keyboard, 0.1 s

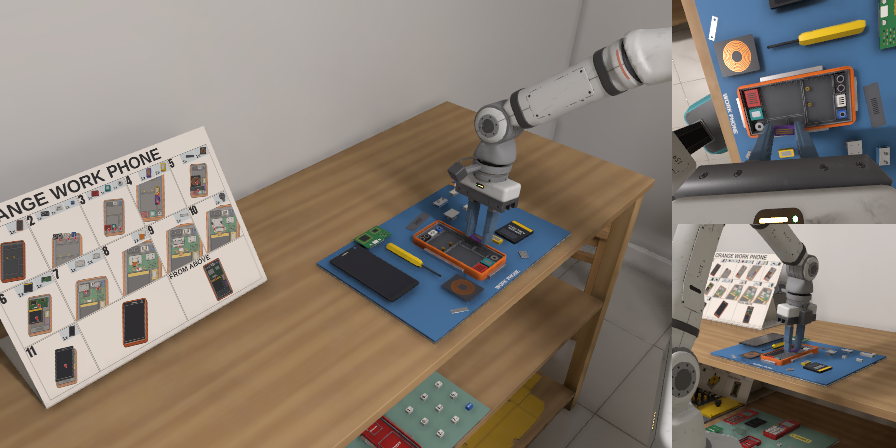R 273 726 999, -6 99 -13, -63 6 78, 30. Camera 775, 0 58 82, 100 0 0

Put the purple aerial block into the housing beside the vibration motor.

> d2 f3 s3 q1 x2
